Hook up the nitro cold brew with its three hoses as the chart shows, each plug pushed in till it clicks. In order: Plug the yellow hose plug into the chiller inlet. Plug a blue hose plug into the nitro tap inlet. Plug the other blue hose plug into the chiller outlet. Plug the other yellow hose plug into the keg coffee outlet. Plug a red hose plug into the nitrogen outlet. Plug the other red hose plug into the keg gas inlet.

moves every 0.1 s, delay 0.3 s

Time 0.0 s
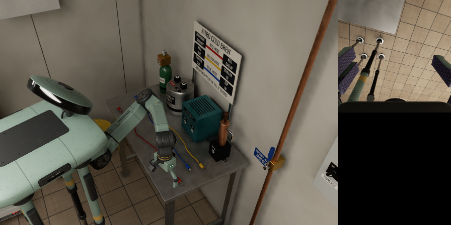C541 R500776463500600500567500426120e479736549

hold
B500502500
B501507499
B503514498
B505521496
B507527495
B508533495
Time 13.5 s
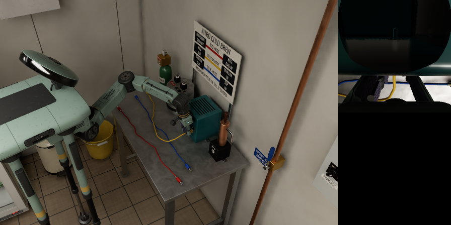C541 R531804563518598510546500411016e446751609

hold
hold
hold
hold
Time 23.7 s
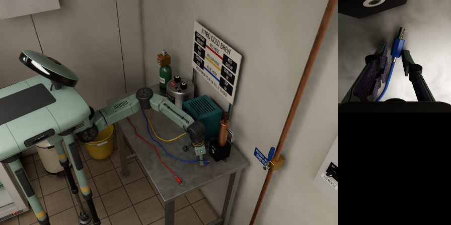C541 R548818523517598503516500401025e472761583

R501500500500509500500
R502500499500517500500
R502500499500513500500
R501500500500505500500
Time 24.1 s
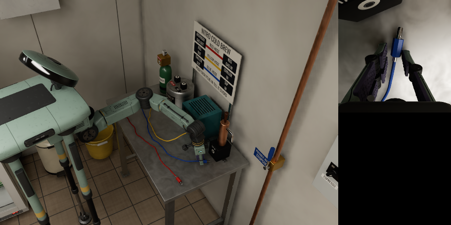C541 R548818523517598502512500401025e472761584

hold
hold
R500500500500500500483
hold
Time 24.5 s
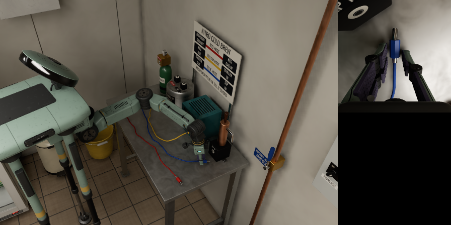C541 R549818523517598500496500400025e472762584

hold
hold
hold
hold
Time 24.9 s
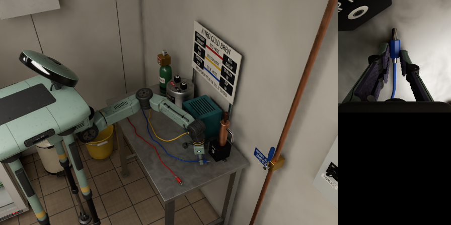C541 R549818523517598500495500400017e472763584

hold
hold
R500493500500490499500e500492498
R500487501500480499500e500487496
R500482501500475499500e501484493
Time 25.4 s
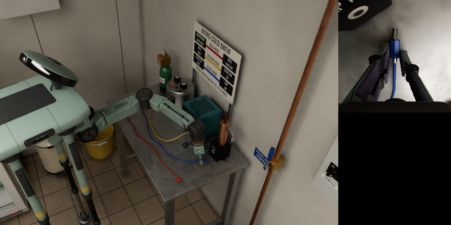C541 R549818523517598500495500400016e472763584

R500483501500475499500
R500483501500476499500
R500484501500477499500
R500489501500485499500
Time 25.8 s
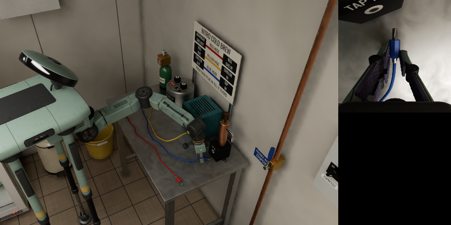C541 R549814523518598503518500402016e472758583

R500496500
hold
hold
hold
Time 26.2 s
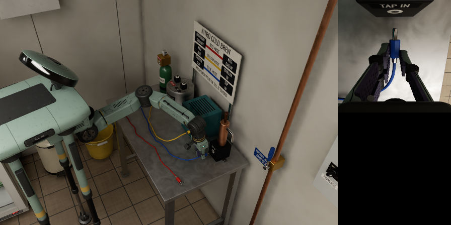C541 R549808524518598509546500411016e473755580

R507500503
R513500506
R513501506
R509501504
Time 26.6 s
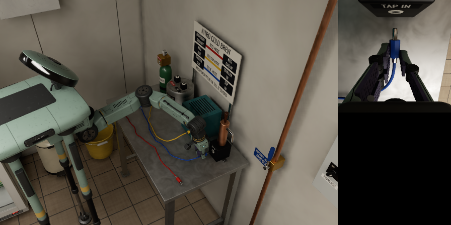C541 R549808523518598509546500411016e473755580

R506500503
R505500503e501496497
R506500503e501497497
R507499503
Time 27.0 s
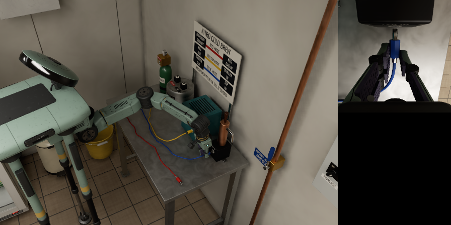C541 R554808526518598509546500411016e474756578

R505500503
hold
R503500501501500499500
hold
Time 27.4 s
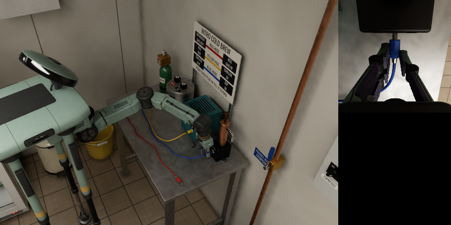C541 R555808527517598509546500411016e474755577

hold
hold
R506500503
R510500506
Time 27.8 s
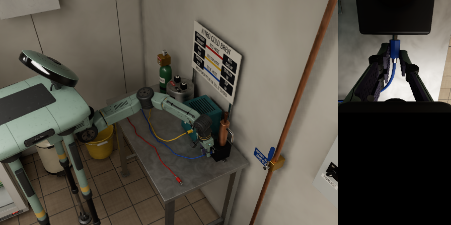C541 R556808527517598510546500411016e475755577

R512500507
R513501507
R512501506
R508501504
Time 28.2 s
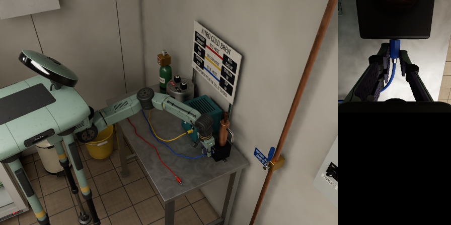C541 R557808527516598509546501411016e475756576

R503501502
R499501500
R498501500
R498501500500500499500
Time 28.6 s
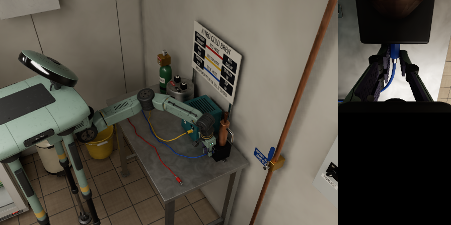C541 R558808528515598509547501412016e476756575

hold
R499500500
R499500500500500500519
hold
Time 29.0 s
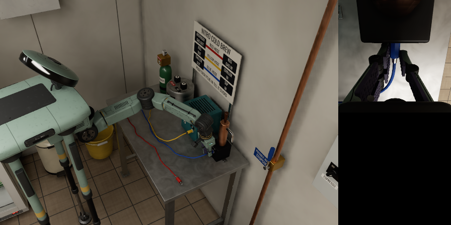C541 R558808528518598509546500411016e475756577

hold
hold
hold
hold
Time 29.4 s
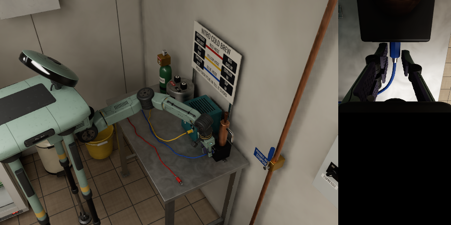C541 R558808528518598509546500411028e475756577

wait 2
R490486496500499500500
R478473494500497500500e492480506
R466465501500492500500
R459469514500487501500
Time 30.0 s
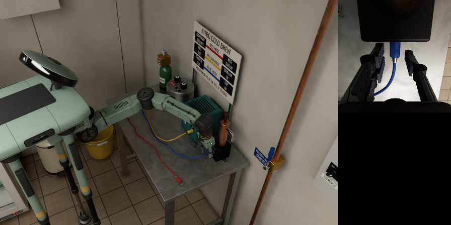C541 R557808528518598509546500411036e475756577

R457478528499484501500
R457486537499483501500e468486537
R459493542500483501500e465489537
R460497544500483501500e464492535
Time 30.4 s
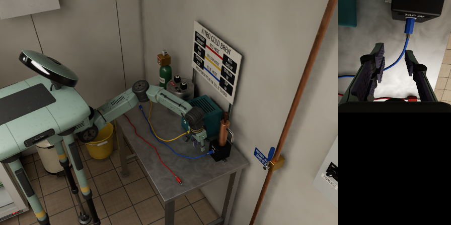C541 R543795530517598511558500418036e469748583

R461499545499483501500e462496534
R462500546499483501500e460496532
R462500546500484502500e460498529
R462500546500484502500e457498527
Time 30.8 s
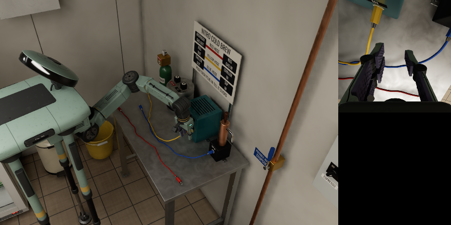C541 R526792547514598515575499434036e455743598

R462501547500483501500e455500525
R463502547499483501500e454501522
R463503548499483501500e452502520
R464503548500483501500e453503517
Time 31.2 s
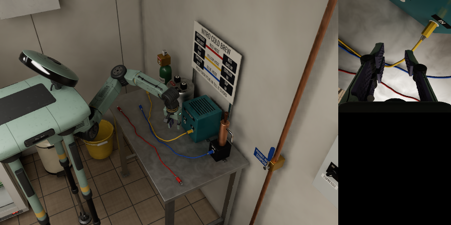C541 R511792565510598517588499453036e438742611

R464503547500483501500e453503514
R464504548500483501500e452504512
R464505548500483501500e453505509
R465506548500484501500e455506506
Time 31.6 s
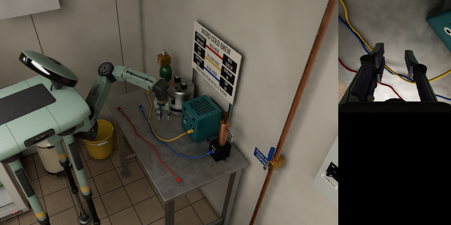C541 R496793585506598518597499475036e418743619

R466506548500484501500e457508504
R466506548500483500500e458507501
R465506548500483500500e460506499
R467507546500484501500e465506498
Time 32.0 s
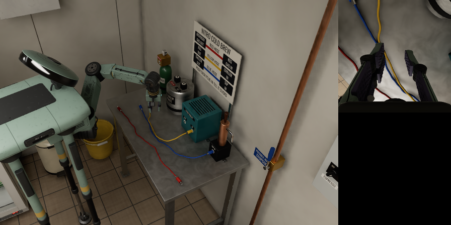C541 R482795604501598518600499498036e399745624

R470513542500485501500e471508498
R475521535500486501500e477511499
R485525521500489500500e487511500
R493526510501492500500
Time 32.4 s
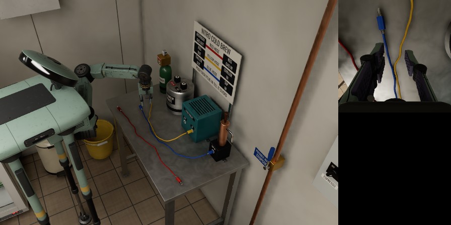C541 R466799626496599517597500524036e379750623

R499517502501496500500
R500506500
hold
hold
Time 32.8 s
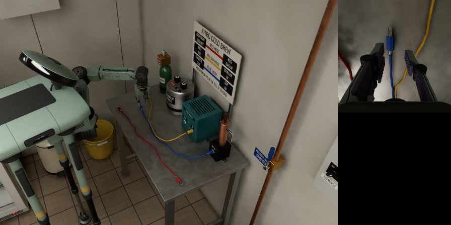C541 R462808632494598516594500535036e376753624

R496509499500501500500
R492517498500502500500
R493521499
R497518499
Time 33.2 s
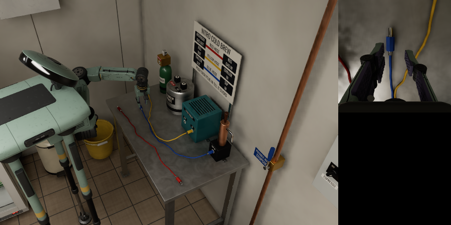C541 R462810631494598517594500535036e375755624

R500514499
R500510499
hold
hold
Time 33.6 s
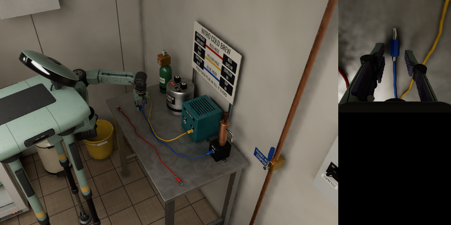C541 R460817631494598517594500534036e373758624

hold
R500500501500501500472
hold
hold
hold
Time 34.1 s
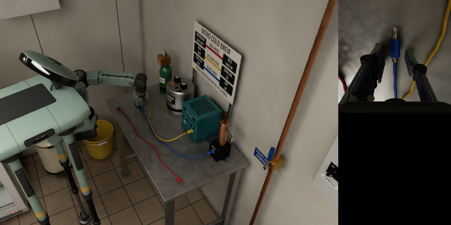C541 R460818631495598517594500534036e373759624

hold
hold
hold
hold
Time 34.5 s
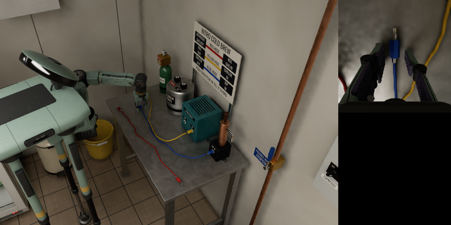C541 R460818631495598517594500533033e373760624

hold
hold
hold
hold
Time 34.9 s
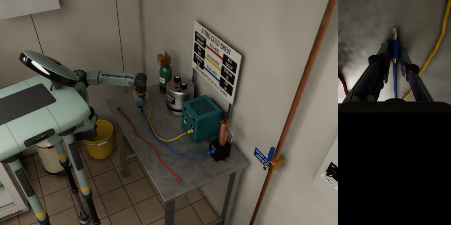C541 R460818631495598517594500533017e373760624

R501484499500503500500e501489498
R503467496500507500500e502482497
R511457488500515500500e508481498
R520460480500522500500e515482499
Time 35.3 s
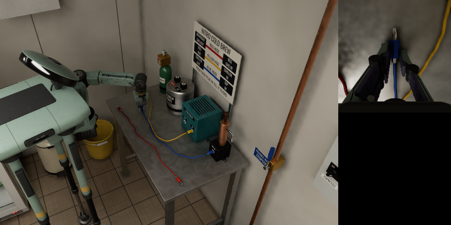C541 R460818631495598517595500533017e373760624

R530467471501527500500
R534476465501528500500
R536486461500527500500
R538491459500527500500e538496503
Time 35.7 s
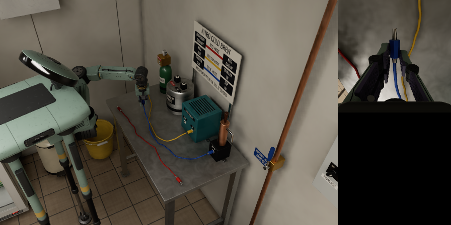C541 R466802625499598518600499509017e376752623

R537495457500527500500e539496501
R535498456500527499500e538499500
R533501454500527499500e536503500
R531504454501527499500e538504498
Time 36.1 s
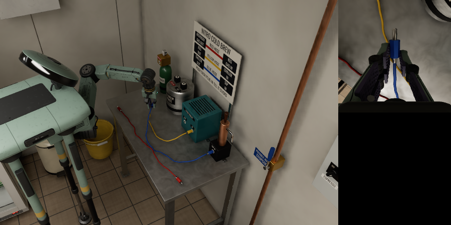C541 R481796609506598518596500471017e390749625

R530507453501527499500e539505496
R530509454500527499500e539507495
R531511461500525500500e538508494
R533512471500522500500e535508493
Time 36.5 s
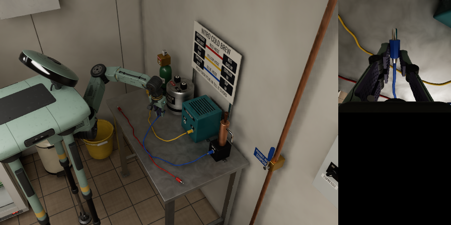C541 R494797590513598516577500437017e406749624

R530512487500516499500
R525511500500511499500
R515507505
hold
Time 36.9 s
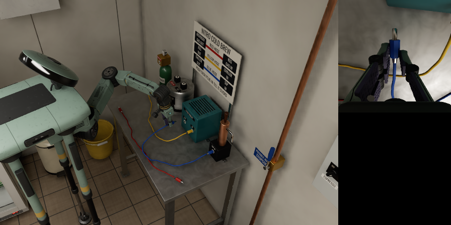C541 R507801576517598511552501415017e422752621

hold
hold
hold
R507500503
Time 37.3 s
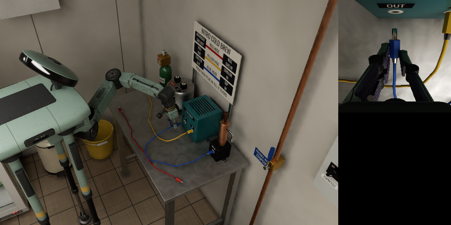C541 R512804577518598510546500411017e427755621

R513499505
R513500505
R509500504
R507500504
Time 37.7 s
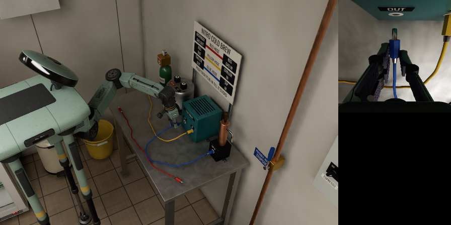C541 R514804577518598510547500412017e427755620

R506499503
R506500503
R506500504
R505500503
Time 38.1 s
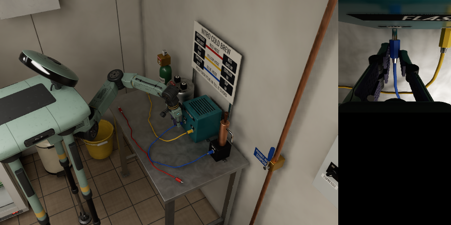C541 R518803579518598510547500412017e430755619

R503500502500500499500
hold
hold
R506500503
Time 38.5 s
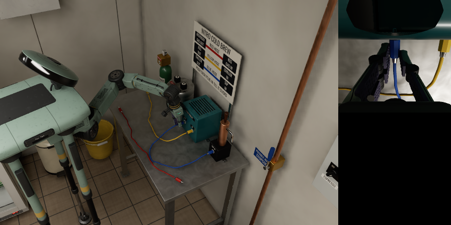C541 R519803580518598510546500411017e431756619

R510500505
R512500506e506498497
R513500507e505497497
hold
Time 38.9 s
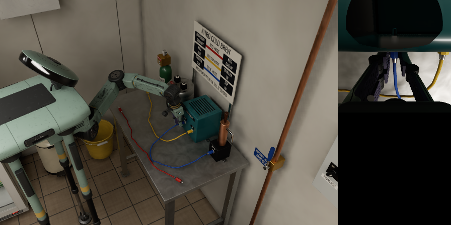C541 R520803581518598509546500411017e431756619

hold
R503501502
R499501499
R498501499
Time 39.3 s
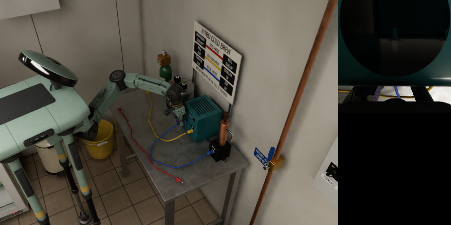C541 R522803581516598509547500411016e433755618

hold
R499500499
hold
R499500499500500500519
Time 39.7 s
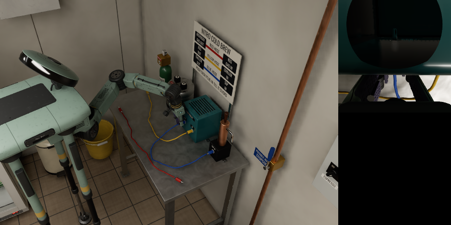C541 R521803581519598510547500412016e432755619

hold
hold
hold
hold
hold
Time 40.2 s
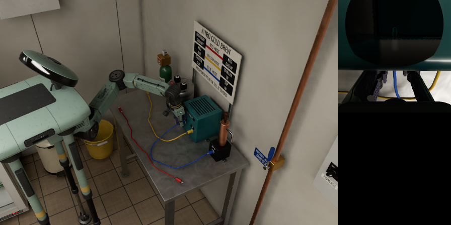C541 R521804581519598510547500412028e431756619

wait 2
R490486496500499500500
R478473495500497500500
R466467504500490500500e474481505
R459472517499483501500e464481507
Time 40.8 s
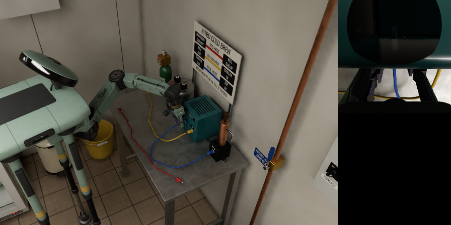C541 R521803581519598510547500412036e431756619

R457481531499478501500e457487509
R459490541499478501500e455494509
R462498547499478501500e454500509
R463503549499478501500e456503507
